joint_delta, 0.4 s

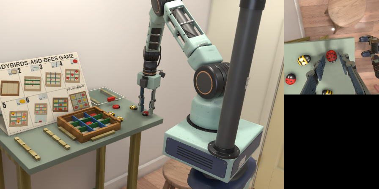R joints 20 52 -18 94 24 37 40, 473 -287 33, 0 0 -100, -100 0 0, 42. Torso joints 405. Camera -354 959 731, 52 -76 -38, -80 -59 8

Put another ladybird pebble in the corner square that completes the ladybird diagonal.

R500500500500500500500479
